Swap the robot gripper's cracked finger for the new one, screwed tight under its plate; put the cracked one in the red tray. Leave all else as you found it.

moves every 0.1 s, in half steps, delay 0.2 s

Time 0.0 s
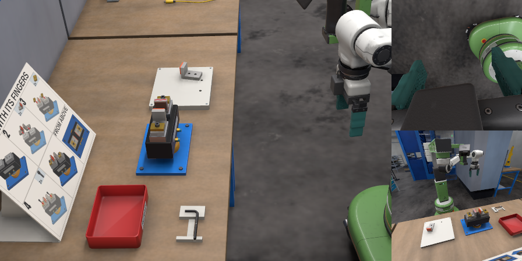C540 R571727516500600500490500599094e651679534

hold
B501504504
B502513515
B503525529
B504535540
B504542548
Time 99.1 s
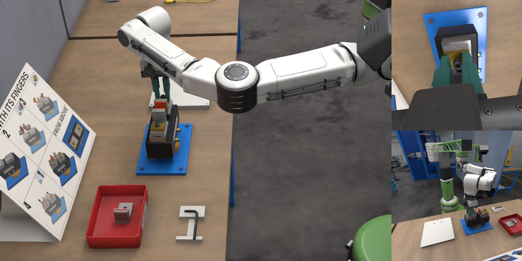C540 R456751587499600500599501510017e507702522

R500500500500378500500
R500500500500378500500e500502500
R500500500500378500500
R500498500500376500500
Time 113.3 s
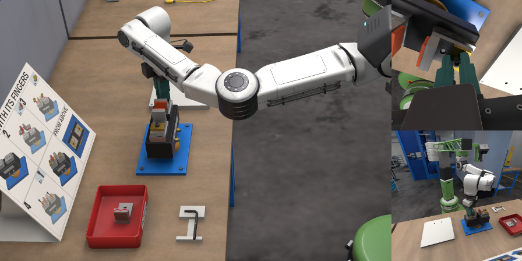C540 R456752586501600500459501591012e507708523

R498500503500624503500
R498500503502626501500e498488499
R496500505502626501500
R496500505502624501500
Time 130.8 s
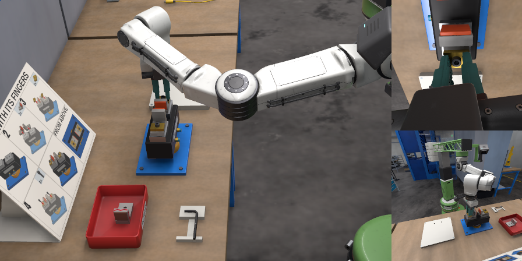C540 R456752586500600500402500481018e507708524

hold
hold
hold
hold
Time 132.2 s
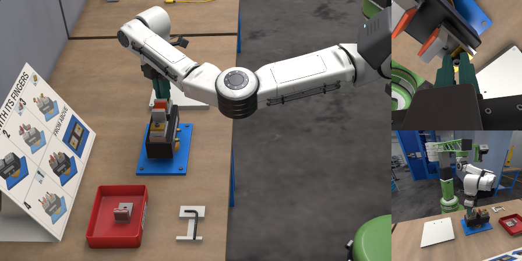C540 R456752586501600500432501573012e507706523

R499500502500620500500
R498500503500620500500
R500500503500620500500e500494500
R502502504502620501500
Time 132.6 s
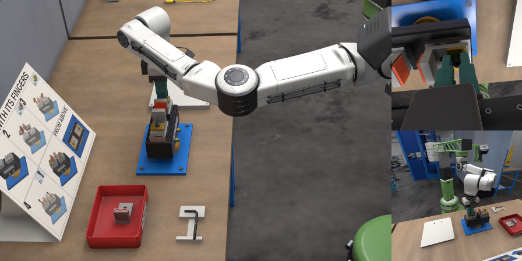C540 R456752586500600500512500599011e507704522

R502502501502620501500e500494497
R500502503500622500500
R502502501500620500500
R502502501500620500500e500496500
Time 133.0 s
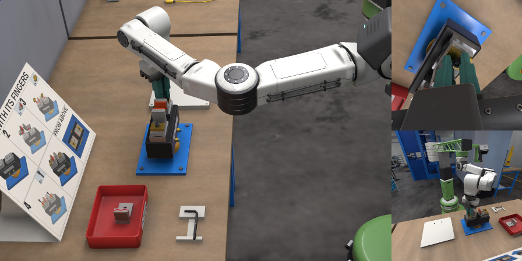C540 R456752586500600500584500555012e507703522

R500502500500620500500
R499502502500620500500e500492500
R500502500502620501500
R497502500502620501500
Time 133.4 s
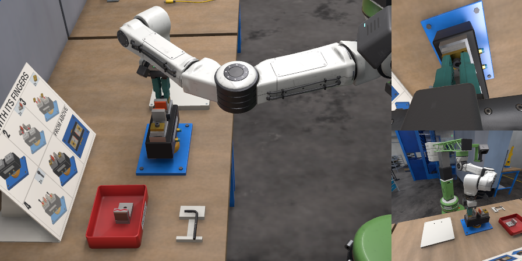C540 R456752587500600500595500470013e507702522

R497502500502620501500e499496502
R498502503500620500500
R500502503502620501500
R502502504502620501500e500494497
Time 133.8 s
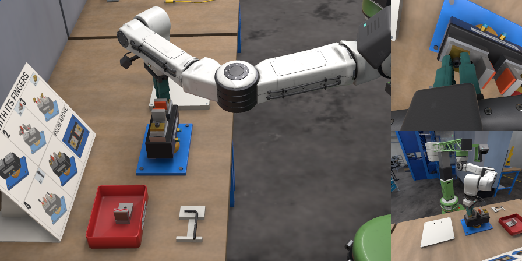C540 R456752586500600500538500408013e507701522

R500502503502612501510
R500502503500572500506
hold
hold
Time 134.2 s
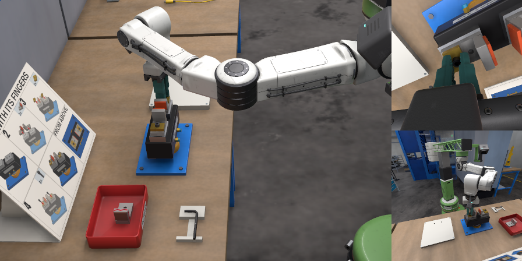C540 R456752586500600500456500410012e507700522

hold
R500500500500500500500
R500498500
hold
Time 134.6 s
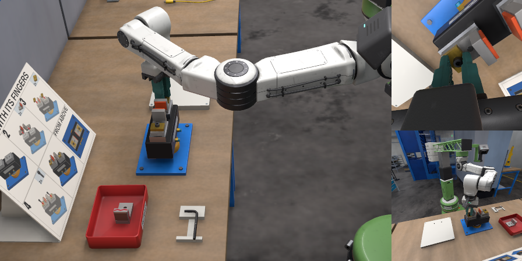C540 R456752587500600500445500416018e507700522

hold
R500488500
R501474498500496500500
R505452486499478502500
R509440470496452502500
R514450453493424503500e510464465
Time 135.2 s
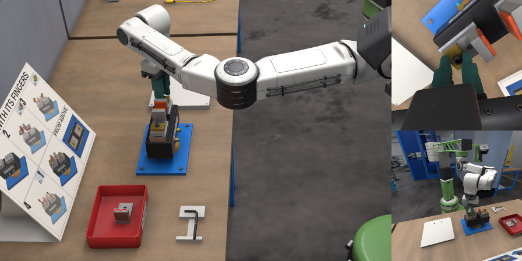C540 R456749586500600500446500416018e507699522

R521472441490404500510
R522488435488394499500
R525500434490390497500e517480460
R527506436489390495500e519478457
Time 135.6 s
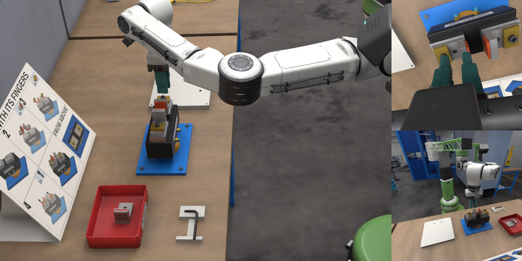C540 R459740577500600495494495400018e509692515

R527508436490390493500e518488458
R525512439491390491500e520482458
R527520438493390490500e525494452
R526518440495390489500e526516447
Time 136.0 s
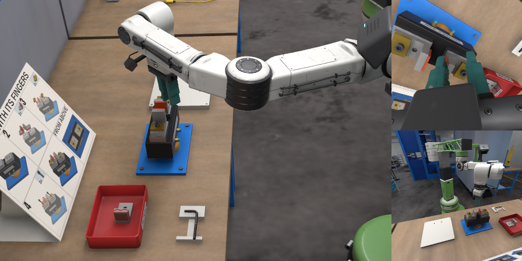C540 R464740564509599491567487427028e512689506

R527520443498390489500e531528441
R525524444499390487500e541526433
R524526443502390487500e549528429
R521524444505390489500e558534423
